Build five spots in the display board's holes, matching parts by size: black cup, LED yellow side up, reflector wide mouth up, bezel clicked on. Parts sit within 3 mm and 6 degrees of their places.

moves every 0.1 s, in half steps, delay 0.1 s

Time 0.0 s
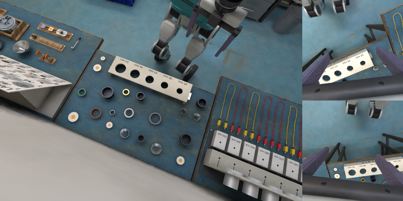C573 R500602397500600500578500437128e467548463 L555625345500600501578500437128e629569337

hold
R500494500 L500494500
R500480500e500482500 L500480500e500482500
R500464500e500464500 L500464500e500464500
R500458500e500456500 L500458500e500456500
R500464500e500460500 L500464500e500460500
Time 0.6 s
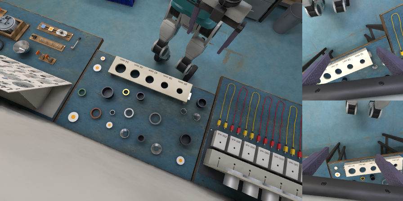C573 R500596397500600500578500437128e467544463 L555619345500600501578500437128e629565337

R500476500e498470501 L500476500e500472500
R500490500
hold
hold
hold
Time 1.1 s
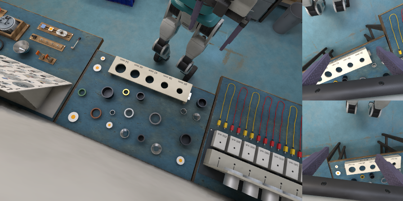C573 R500592397500600500578500437128e466538463 L555615345500600501578500437128e629559337

L500498500
B502500501
B509500505
B521500512
B534501519
B545501525
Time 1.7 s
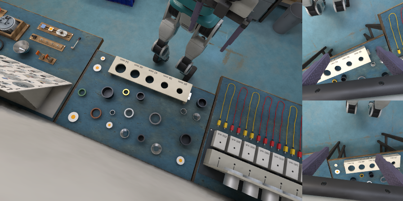C573 R499592393500600500579500438128e464538458 L555615342500600500579500438128e628559335

B553501530
B559502533
R501500497 B562502535
B563502535
L502500499 B561502534
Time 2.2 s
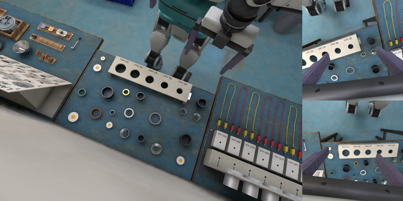C573 R489592361500600500585500448128e447538422 L550615317500600500585500448128e624559318

B556502532
R501500502 B549501528
B539501522
B528501516
B516500509
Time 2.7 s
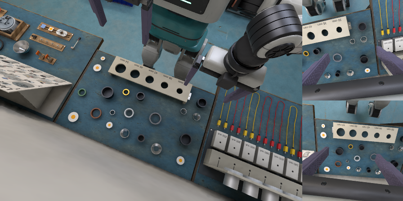C573 R483592328500600500591500458128e434538384 L549615291500600501591500458128e622559301

L501498504
hold
hold
hold
hold
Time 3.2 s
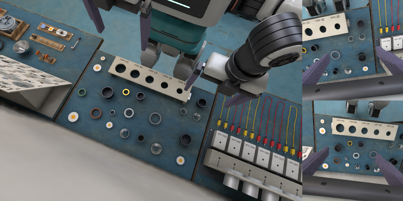C573 R482592324500600500591500459128e433538379 L549615288500600501591500459128e622559299

hold
L500500500
hold
hold
hold
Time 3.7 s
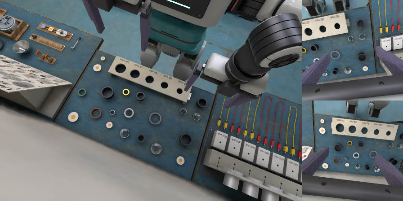C573 R482592324500600500591500459128e433538379 L549615288500600501591500459128e622559299

E495505
E477522
E454542
E442553
E453544
hold
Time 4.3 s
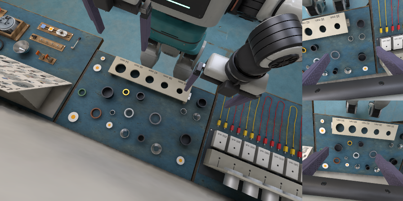C573 R482592324500600500591500459128e433538379 L549615288500600501591500459128e622559299

hold
hold
hold
hold
hold
R492514497 L515502493
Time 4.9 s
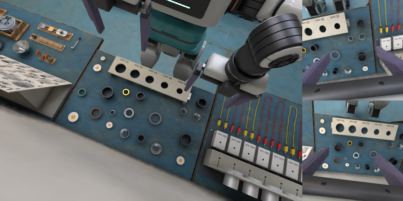C573 R482592324500600500591500459128e433538379 L549615288500600501591500459128e622559299

R481530493 L533508485
R473554488 L551524477
R467572486500500500494 L565540473500500500481
R463584486e471532498 L572552470
R463588486500500500481e473532499 L573556467499500498461
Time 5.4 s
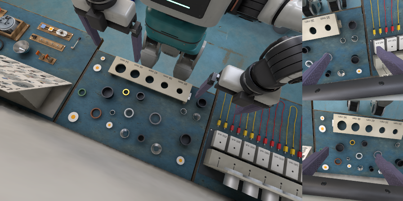C573 R476605321500600500591500459128e428543378 L561621283499600501591501459128e631566301

R465590485e473538495 L571558468
R465590485500500500486e474540492 L572560470500500500460
R465590485e477538493 L570558470500500500460
R466590487498500501486e480538494 L565556473499500498481
R466590487e482540490 L551546477
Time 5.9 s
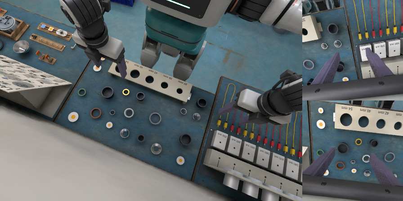C573 R466630317500600501591500459085e421553376 L581637274499600501591501459070e645578309

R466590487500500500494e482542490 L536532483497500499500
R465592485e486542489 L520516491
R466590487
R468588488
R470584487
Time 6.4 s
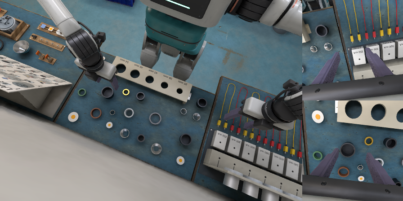C573 R457655314500600501591500459075e417565373 L587644271500600500591500459070e649583313

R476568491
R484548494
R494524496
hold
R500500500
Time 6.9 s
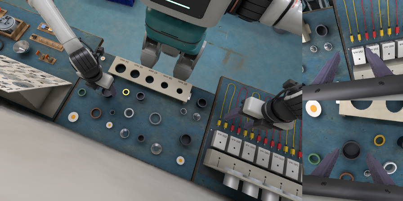C573 R452669312500600501591500459075e415574370 L587643271500600500591500459070e649583313

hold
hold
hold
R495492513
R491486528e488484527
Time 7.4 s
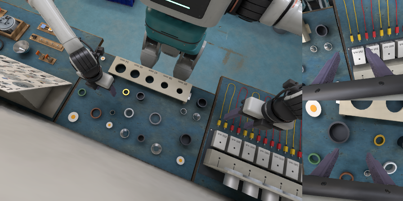C573 R452669312500600500591500459075e415574371 L587643271500600500591500459070e649583313

R486492546 L500500500
R483500554
R483508549
R488510536
R494508520
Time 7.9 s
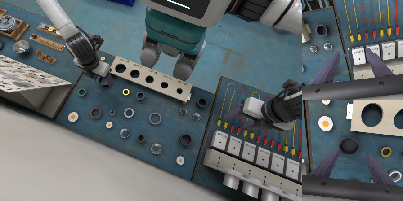C573 R448668324500600500591500459075e410572381 L587643271500600500591500459070e649583313

hold
hold
R500516509
R496530515
R497530512e489526509
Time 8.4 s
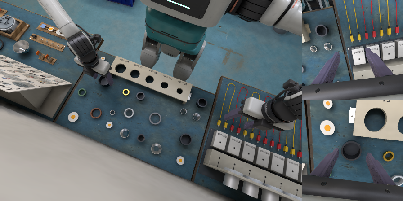C573 R447671327500600500591500459075e409573383 L587643271500600500591500459070e649583313

R498520505e492526506
hold
R499502498
R499498498500500500478
R500500500
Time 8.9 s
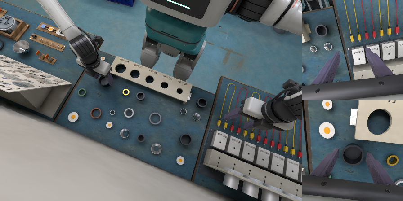C573 R447675328500600500591500459075e407577384 L587643271500600500591500459070e649583313

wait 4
R500500500500500500494
hold
hold
R500478500
R503456501
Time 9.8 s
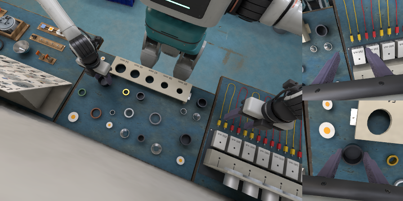C573 R447675328500600500591500459058e407577384 L587643271500600500591500459070e649583313

R513440509
R524436520
R541446532
R555464543
R564488550500500500500e506482495
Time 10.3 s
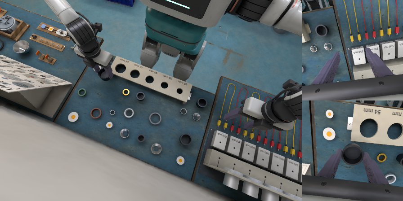C573 R452660332500600500591500459058e407572388 L587643271500600500591500459070e649583313

R562506549e509486485
R548518538
R533522525
R517516512 L500500500
R506508504
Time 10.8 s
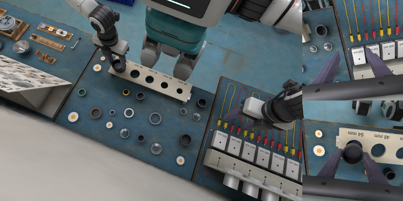C573 R466662343500600500591500459058e409569385 L587643271500600500591500459070e649583313

R500502500
hold
hold
hold
R500504500
R500508500
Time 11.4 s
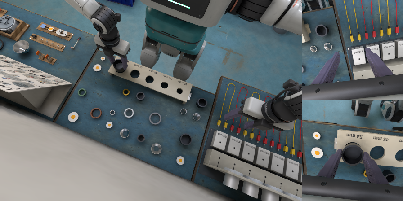C573 R467663343500600500591500459058e409570384 L587643271500600500591500459070e649583313

R500510500
R500512500
R500518500
R500522500
R501524502
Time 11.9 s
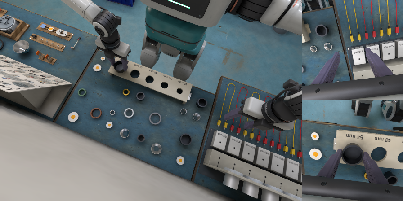C573 R467667343500600500591500459058e409572383 L587643271500600500591500459070e649583313

R501522502
R500514500
hold
hold
R500500500500500500510
R500500500500500500509
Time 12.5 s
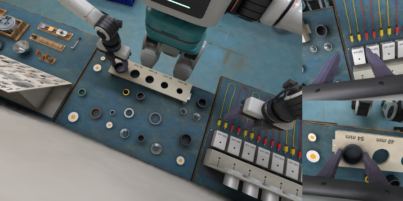C573 R467671343500600500591500459058e409574382 L587643271500600500591500459070e649583313

hold
hold
hold
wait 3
R497478499 L478498501
R489458500 L453500499
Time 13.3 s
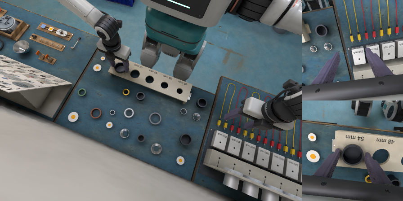C573 R467670344500600500591500459067e409574382 L587643271500600500591500459070e649583313

R463450506e487478554 L430512496
R436450509 L414526495
R419452510 L407536489e431478444
R411458512 L408542480e425482446
R409464513 L415550473e422494450
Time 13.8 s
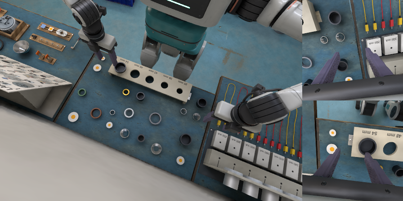C573 R452657345500600500591499459067e405571399 L566649269501600500591499459070e636577301

R406466512 L421556466e423502456
R405466512 L431558454
R405470512 L445560450
R406472512 L461552458
R411474512 L479540468
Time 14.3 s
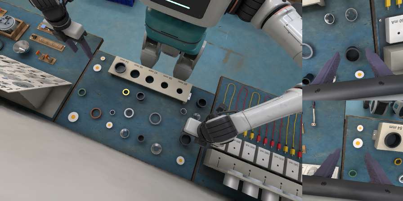C573 R427648349501600500591499459067e403578419 L547665259501600501591499459070e614579289

R428480511 L491522480
R448486506
R470492502
hold
L500500500
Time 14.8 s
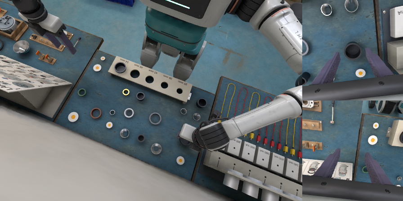C573 R412643351501600500591499459067e403581425 L545669255500600500591500459070e610582287

hold
L500502500
L500516500
R500500500 L503532501
L503530501
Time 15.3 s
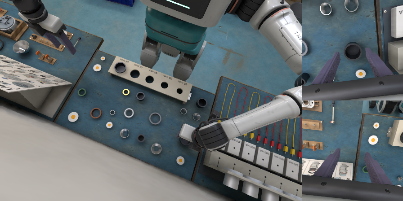C573 R412643351500600500591500459067e403581425 L545671255500600500591500459070e610582287

L500518500
L500508500
hold
hold
L500500500500500500476
hold
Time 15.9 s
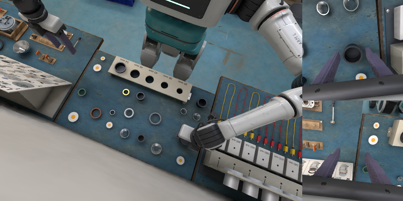C573 R412643351500600500591500459067e403581425 L546675255500600500591500459070e610584287

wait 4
L500500500500500500494
hold
hold
L495482504
L487466515
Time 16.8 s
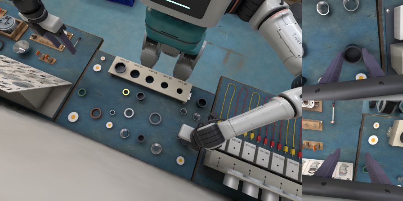C573 R412643351500600500591500459067e403581425 L546675256500600500591500459052e610584287

L472464539
L454472563
L443476578e467476495
L438480585e460478494
L436484586e454480495
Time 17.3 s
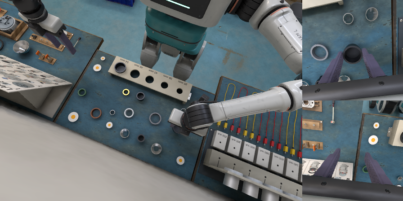C573 R412643351500600500591500459067e403581425 L536667268500600499591499459052e606579286

L436486586
L434486587
L435488589
L437490588
L434490587
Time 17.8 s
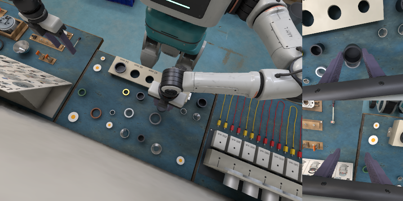C573 R412643351500600500591500459067e403581425 L517663294501600499591499459052e590575285

L434490587e422488511
L435492589e420488517
L435494589e418490522
L436496586
L438498585501502502500
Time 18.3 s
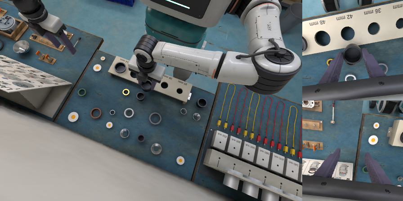C573 R412643351500600500591500459067e403581425 L499661318501600499591499459052e567572289

L439502583
L450508564501500502500
L465512544
L482510523
L494506507
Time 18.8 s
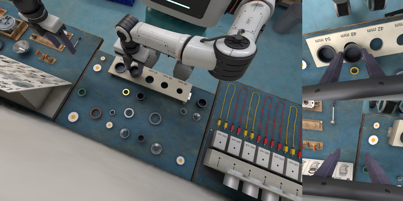C573 R412643351500600500591500459067e403581425 L485662336500600500591499459052e547574298

hold
hold
hold
L503504501
L503508501
L502510499
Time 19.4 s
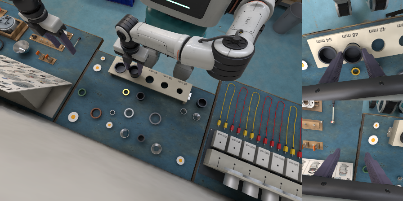C573 R412643351500600500591500459067e403581425 L485663336500600500591500459052e547575298

L500512500
L500518500
L500522500
L500524500
L500522500
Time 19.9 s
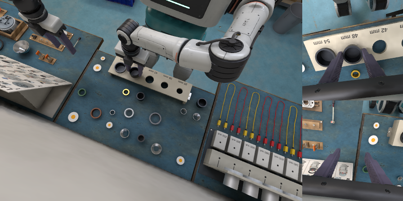C573 R412643351500600500591500459067e403581425 L486668336500600500591500459052e546577298

L500514500
hold
hold
L500500500500500500510
hold
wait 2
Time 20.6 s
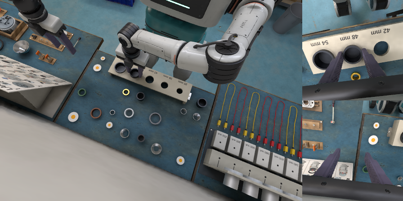C573 R412643351500600500591500459067e403581425 L486671336500600500591500459052e545579298

hold
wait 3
L500482496
L502466490
L506468471
L514478448500500500496
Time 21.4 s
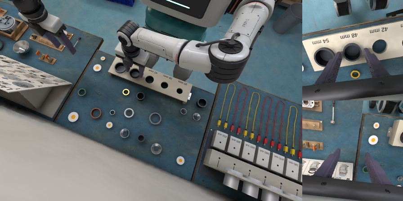C573 R412643351500600500591500459067e403581425 L486667335500600500591500459062e547577298

L518488428
L522498418500500500495e548494476
L523508415e545502478
L519514421
L514524443
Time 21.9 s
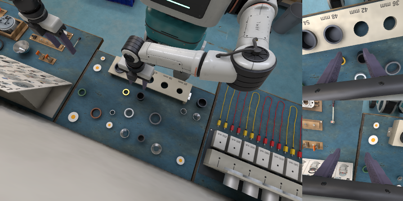C573 R412643351500600500591500459067e403581425 L491664316500600500591500459057e559576291

L508526464
L503516483
L502504495
L500500500
hold
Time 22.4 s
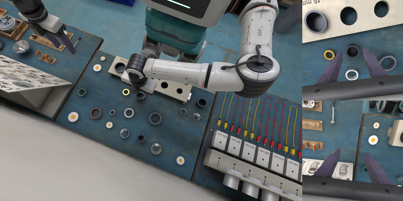C573 R412643351500600500591500459067e403581425 L493669307500600500591500459057e562579289

L500502500
L500516500
L500530500
L500528500
L500518500
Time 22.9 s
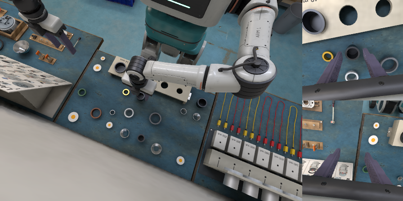C573 R412643351500600500591500459067e403581425 L493673307500600500591500459057e562581289

L500508500
hold
hold
L500500500500500500478
hold
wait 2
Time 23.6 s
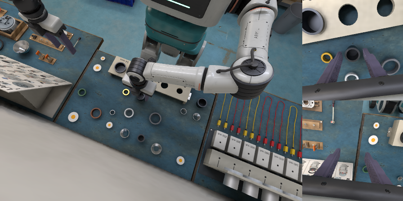C573 R412643351500600500591500459067e403581425 L493675307500600500591500459057e561582289

hold
hold
L500500500500500500494
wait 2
L503476503
L509452505
L525440513
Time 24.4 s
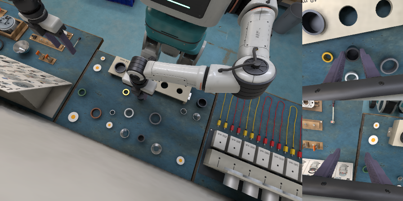C573 R412643351500600500591500459067e403581425 L493671307500600500591500459040e562581289

L547440522
L569452530
L581470538e563468493
L586490540e562474496
L584504539
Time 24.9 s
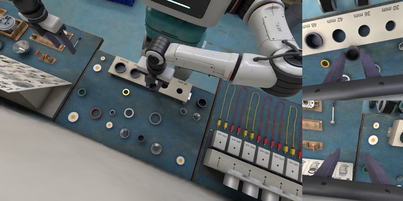C573 R412644351500600500591500459067e403581425 L510659315499600499591501459040e575571287

L564514530
L544520520
L522516510
L506508504
hold
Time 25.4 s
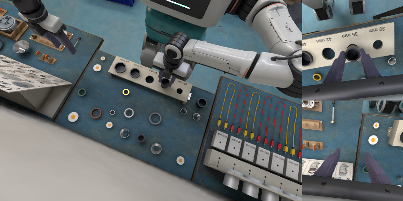C573 R412643351500600500591500459067e403581425 L522663321500600500591500459040e585571287

L500502500
hold
hold
L500502500
L500506500
L500510500
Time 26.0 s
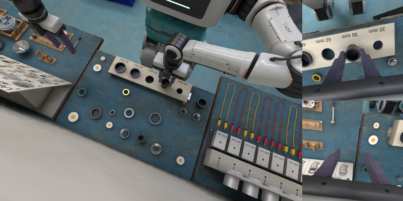C573 R412643351500600500591500459067e403581425 L523663321500600500591500459040e585571286

L499512498
L499518498
L500522500
L500524500
L499526498
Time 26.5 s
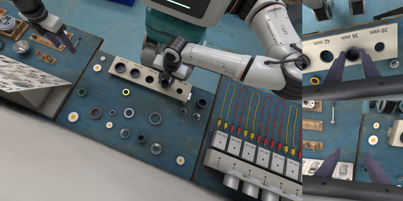C573 R412643351500600500591500459067e403581425 L523668321500600500591500459040e584573286

L499514498
L499504498
hold
hold
L500502500500500500510
L500502500500500500509
